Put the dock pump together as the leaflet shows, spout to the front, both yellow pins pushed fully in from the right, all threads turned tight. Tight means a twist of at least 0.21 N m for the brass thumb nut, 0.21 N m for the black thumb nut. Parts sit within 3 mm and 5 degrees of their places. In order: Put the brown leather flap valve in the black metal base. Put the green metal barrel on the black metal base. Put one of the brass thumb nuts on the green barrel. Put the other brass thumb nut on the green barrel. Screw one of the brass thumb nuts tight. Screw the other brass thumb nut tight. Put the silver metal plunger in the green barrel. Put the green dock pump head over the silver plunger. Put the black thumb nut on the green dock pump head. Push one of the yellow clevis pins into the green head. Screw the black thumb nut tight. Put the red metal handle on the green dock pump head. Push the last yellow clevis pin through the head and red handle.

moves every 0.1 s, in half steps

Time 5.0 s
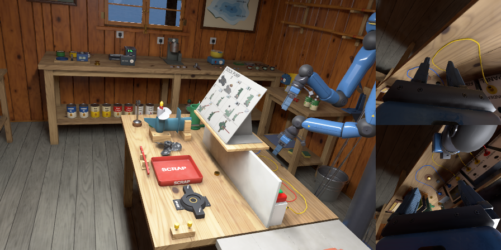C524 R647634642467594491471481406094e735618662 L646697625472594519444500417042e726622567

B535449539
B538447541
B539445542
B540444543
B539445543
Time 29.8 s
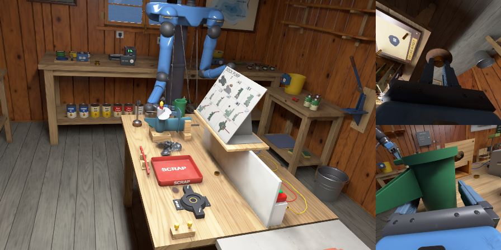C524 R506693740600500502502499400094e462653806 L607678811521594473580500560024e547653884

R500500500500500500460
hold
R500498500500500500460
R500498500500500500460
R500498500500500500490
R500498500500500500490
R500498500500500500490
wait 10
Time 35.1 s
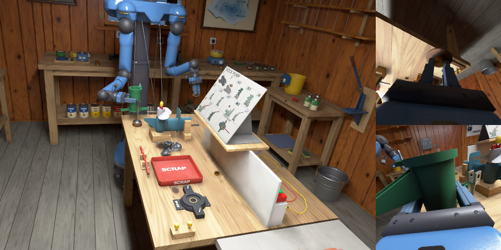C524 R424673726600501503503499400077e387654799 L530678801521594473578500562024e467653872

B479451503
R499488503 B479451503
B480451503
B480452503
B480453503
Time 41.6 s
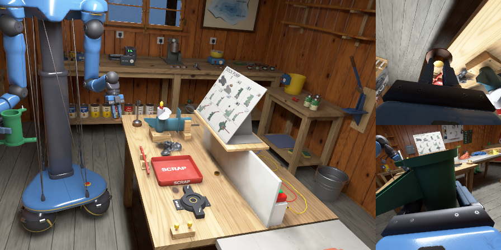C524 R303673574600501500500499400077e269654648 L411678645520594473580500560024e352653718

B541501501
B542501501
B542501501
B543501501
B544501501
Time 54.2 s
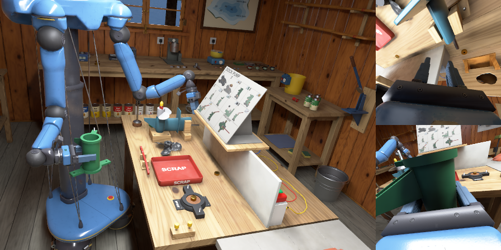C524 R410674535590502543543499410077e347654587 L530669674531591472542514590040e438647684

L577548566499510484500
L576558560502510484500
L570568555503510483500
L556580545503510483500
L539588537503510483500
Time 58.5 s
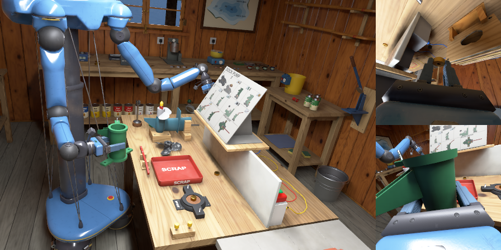C524 R435666553580501560560499420077e349654586 L557654690545584469557500582028e458636692

L501464502
hold
hold
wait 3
R497488502
R495486503 L498496504
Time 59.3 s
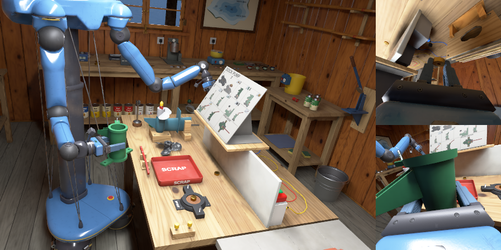C524 R435666553580501560560499420077e349654586 L557651690545584469557500582028e460635693

hold
hold
hold
L497498502 B501498501
B504494506
B508487512
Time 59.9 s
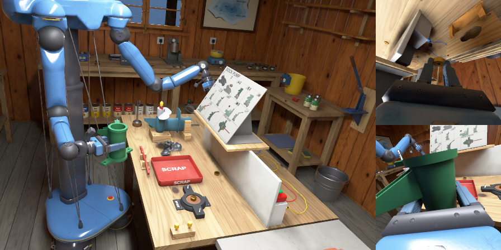C524 R436665552579501561561499421077e349654585 L557651690545584469557500582028e459635692

B512480518
B516473524
B520467530
B524462535
B527458539
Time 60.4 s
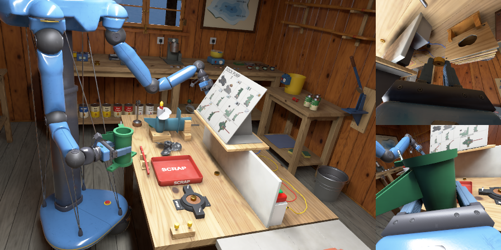C524 R445665542573501569569499427077e355654566 L551651691548584473548500588028e454635684

B530454543
B532450547
B534447550
B536444552
B538443553
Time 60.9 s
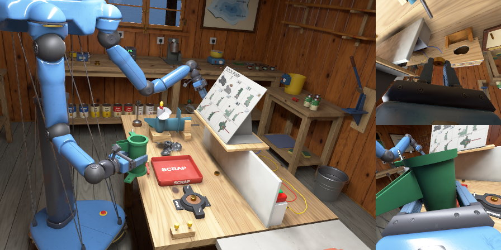C524 R464665526559501581581499441077e372654533 L541651692552584483531500595028e447635667

B538442555
B538442555
B538442554
B537444552
B535446550
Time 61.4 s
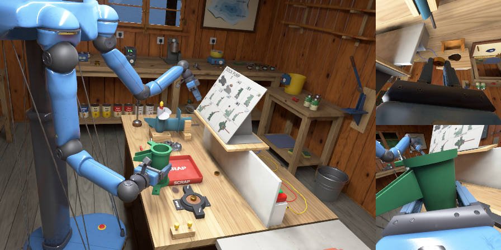C524 R489666512541501591591499459077e397654500 L530651690554584494511500599028e443635646

B533449548
B530452545
B527457541
B524461537
B521466532
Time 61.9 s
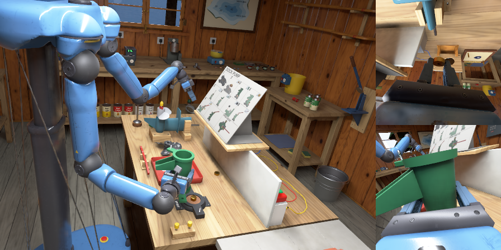C524 R511666505525500597597499475077e422654478 L522651688554584503494500600028e443635630

B517472526
B514478520
B510484514
B505491508
hold
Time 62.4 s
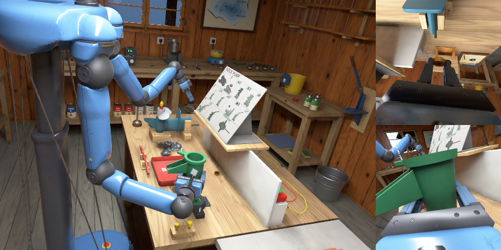C524 R521666503518500598598500482077e434654470 L519651686554584507487500599028e444635623

hold
hold
hold
hold
hold
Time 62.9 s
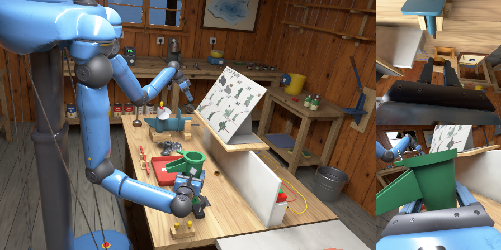C524 R520665503518501598598499482077e434654470 L518651687554584507487500599028e444635623

hold
hold
hold
R502504518503498501500 L487498466500506500500
R510520534503494501500 L479498425502514499500
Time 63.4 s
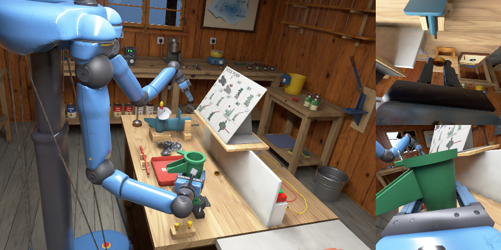C524 R521667505518500598598499482077e435654470 L517651684554584506489500599028e443636621

R515528541504492502500 L476500398501518497500
R518528541504492502500 L475502387499518498500
R514524536501494502500 L477508381500520500500
R509514528501496502500 L476514384500518500500
R503502515503496501500 L476520384499518498500
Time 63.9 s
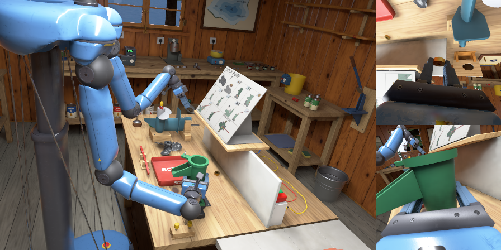C524 R526676515512500599599500488077e443653469 L512653654555583498505499600028e435647604

L476524384499518498500
L474530385499516498500
L475534387498514501500
L477536388498514501500
L476538391498514501500
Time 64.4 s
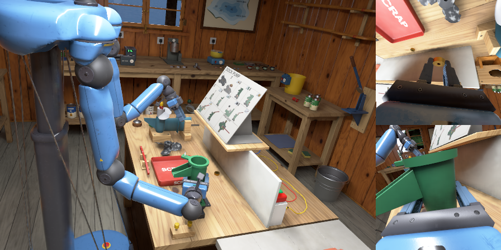C524 R526677515511500599599500489077e444653469 L506662622554584490520499598028e421653584

L474542392499514498500
L474542392499514498500
L474540392498514501500
L476538391498514501500
L477538393499514498500
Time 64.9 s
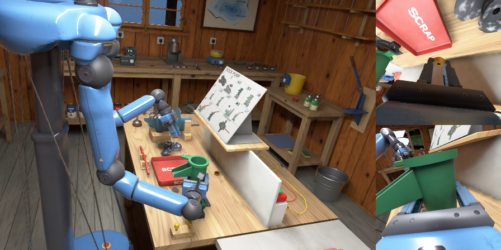C524 R526677515510500599599500490077e444653469 L501674592551584483532500595028e401653573

L477538396499514498500
L479532413498512501500
L484524436498510501500
L490512466
hold
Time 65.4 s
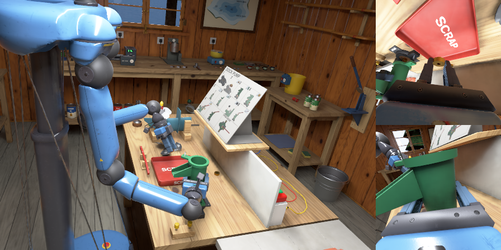C524 R526677515510500599599500490077e444653469 L497682572549584477541500591028e390651574

L497498499
hold
hold
hold
R496504501503502501500
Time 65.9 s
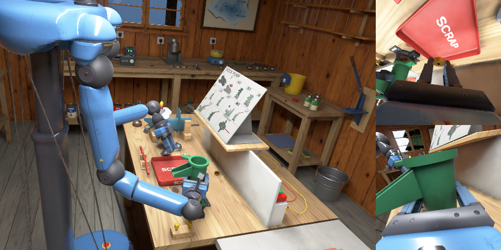C524 R526677515511500599599500489077e444653469 L497682571549584477541501591028e390651574

R497518499
R497522499
R497516499
R496520501
R498516501
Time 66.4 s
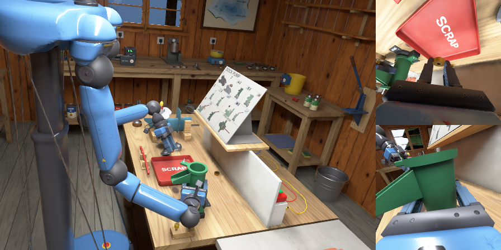C524 R526686515511499599599500489077e446652468 L497682571549584477541501591028e390651574

R498506501
hold
R496496501
hold
R496502501500500500517
hold
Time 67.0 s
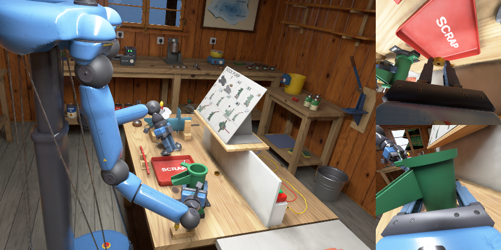C524 R526686515511499599599500489077e448652468 L496682572549584477541501591028e390651574

hold
hold
hold
hold
R498502497497500499500
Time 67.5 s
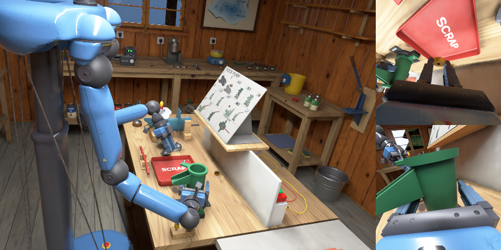C524 R525687515511499599599500489094e448652468 L496682572549584477541500591028e390651574

R496504476491500501500
R494506451484500501500
R493504435478500503500
R491498429475500502487
R493488423476500499500
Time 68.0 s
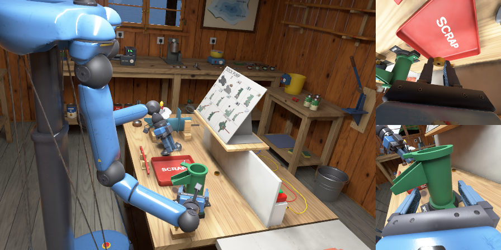C524 R524687500511517598599499489094e445652466 L496682571549584477541500591028e390651574

R495472427478498495460
R505438456481492486461
R512406490483486478465
R515392512480484470500
R515394526478482464500
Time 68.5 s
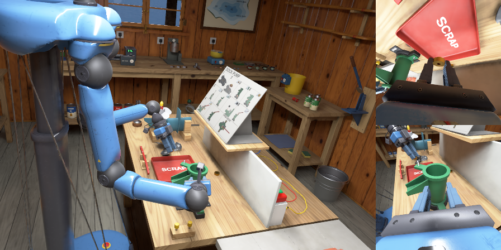C524 R526666493508534594598478500040e446652465 L496682572549584477541500591028e390651574

R516402542476478456500
R517412558471474449500
R516430568470472448500
R517448573469470446500
R518466574467468447500
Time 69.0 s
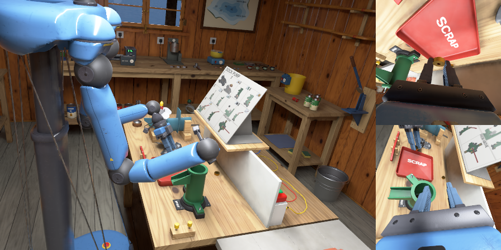C524 R530647511507557582572440535040e455650468 L496682572549584477541500591028e390651574

R518482574466468448500
R517496573466468448500
R517508570465466451500
R518520567464466452500
R520532566464466452500
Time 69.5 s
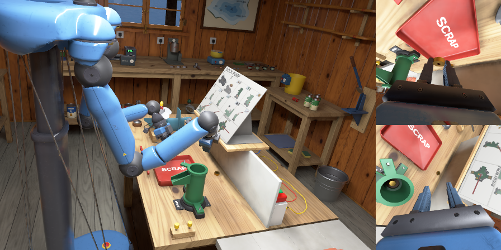C524 R536649530516577562523436574040e462648477 L496682572549584477541500591028e390651574

R519542564462466450500
R518550563462466450500
R518562563462468450500
R518574563462470450500
R519582562465472454500
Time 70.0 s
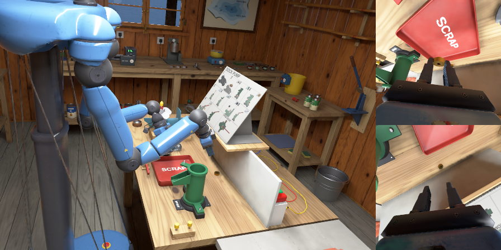C524 R541666548538583540473469591040e457648486 L496682572549584477541500591028e390651574

R521588561468476459500
R523590559473482467500
R524592558479486476500
R531590558484490487500
R536586555486494497500
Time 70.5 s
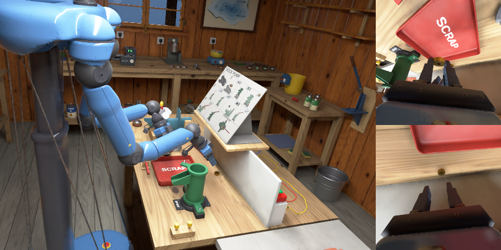C524 R548690565552581529454498589040e457647494 L496682572549584477541500591028e390651574

R534570547489496505500
R526552536494498509500
R515528516
hold
hold
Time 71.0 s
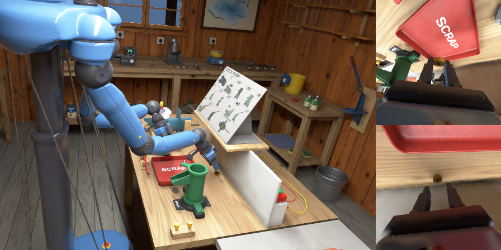C524 R553700572548584526453500588040e466640503 L496682572549584477541501591028e390651574

R499498498500500500500
hold
hold
hold
hold
hold
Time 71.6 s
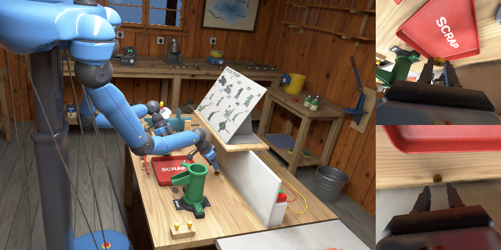C524 R553700572548584526452500588040e466640503 L496682572549584477541501591028e390651574

R502502499
hold
hold
hold
R509516503
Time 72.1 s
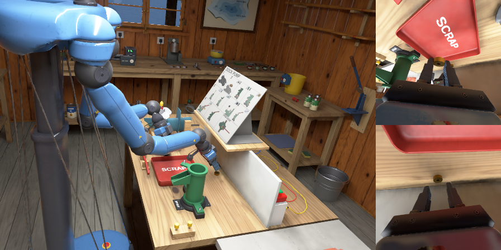C524 R554700572548584526452500588040e466640503 L496682572549584477541500591028e390651574

R519532507
R521536510
R519532511
R518530509
R516526506500500500460
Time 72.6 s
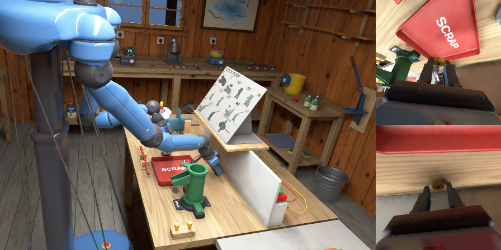C524 R559710574548584526453500588040e474633509 L496682572549584477541500591028e390651574

R509514503
hold
hold
hold
hold
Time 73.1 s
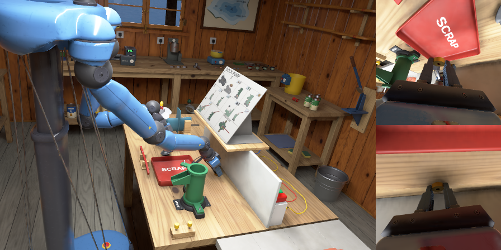C524 R560711575548584526452500588027e476630511 L496682572549584477541500591028e390651574

R497494499
R489474495
R477452487498498501500
R461442470494494499500
R448442458489490498500
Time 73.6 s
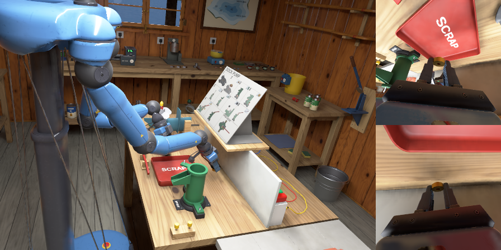C524 R554701570548584525450503586027e468639504 L496682572549584477541501591028e390651574

R439442447484486498500 L508504487
R433438439483482499500 L526512471
R435436435482480498500 L542520455
R440432432482476498500 L555524445
R446428430482472498500 L556524439
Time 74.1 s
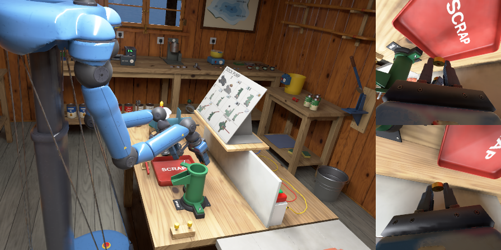C524 R536683553545587520434517573027e452649490 L507687561549584477541500591028e398653577

R454426430481470496500 L554524440
R460424428479468494500 L546520450
R463422426479464494500 L537516461
R470422422480460492500 L522510476
R476426417479456490500 L506502491
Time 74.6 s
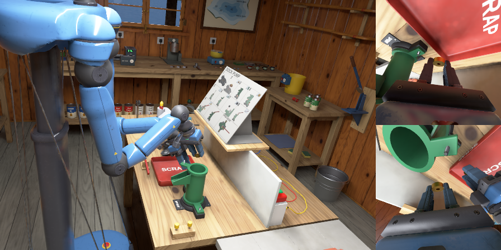C524 R526661532544587520416533543027e445652482 L517692550549584477541501591028e409654578

R485436412476450489500 L499498498
R493448406472442487500
R503468407470438487500
R511492409469438489500 L500500500502500499500
R518518411468438492500
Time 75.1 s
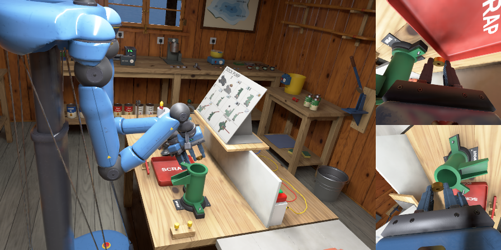C524 R526653507542588522413546482027e443653476 L516692550550584478541500591028e409654578

R522538414468438495500
R523554415470436498500
R521566416472436502500
R522574421476440504500
R522580425482444505500
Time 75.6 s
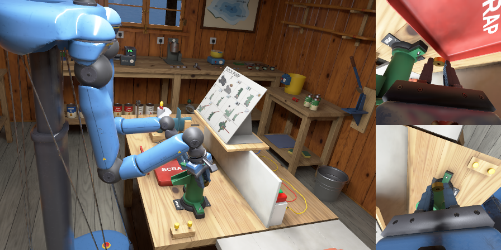C524 R532670484528594521441534427027e444653471 L516692550550584478541500591028e409654578

R523586437487448506500
R525592450492456506500
R522584461493466504500
R518564473495474503500
R510538486497484502500
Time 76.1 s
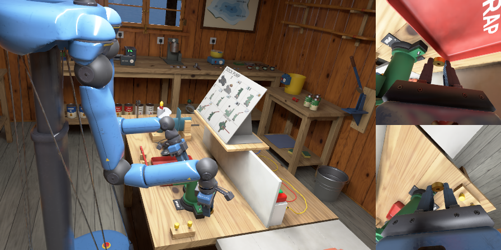C524 R538692473516596523467527409027e450652469 L516692550550584478541500591028e409654578

R504514495
hold
hold
hold
hold
L503500501
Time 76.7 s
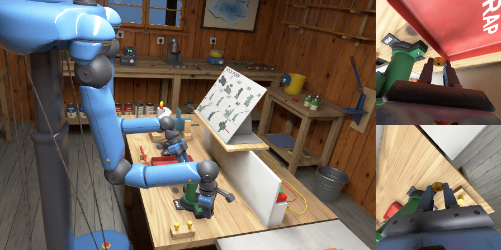C524 R538693472516596522468526409027e451651468 L516692550550584478541500591028e409654578

hold
L502500499
L500500500
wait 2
R500494500 L500494500
R500482500e500482500 L500482500e500482500
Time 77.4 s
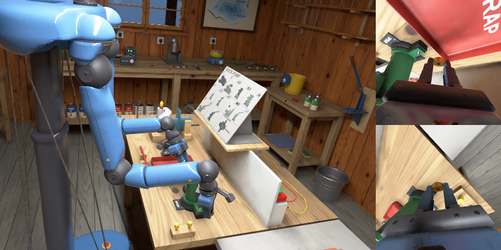C524 R538692473516596522468526409027e451651468 L517691550550584478541500591028e410654578

R500466500e500464500 L500466500e500464500
R498454501e500456500 L497454499e500456500
R498450501e500458500 L497450499e500458500
R500454500e500458500 L500454500e500460500
R500464500e500460500 L500464500e500460500
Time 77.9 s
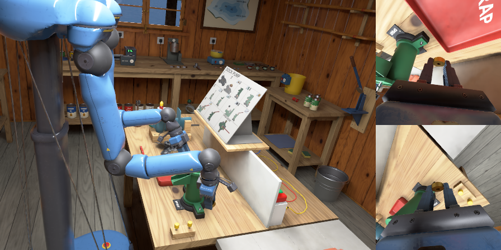C524 R538681473516596522468526409027e451640468 L517679550550584478541500591028e410643578

R500480500e497470499 L500480500e498470501
hold
hold
hold
hold
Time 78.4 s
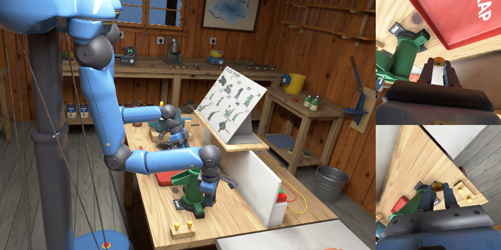C524 R538678473516596522468526409027e451637469 L517677550550584478541500591028e410639578

R499500503501500502500 L501502497
R493514514500500514500 L505524475
R485532532499500532500 L508548451
R482546545500500548500 L512566435
R479554555501500557500 L515570428
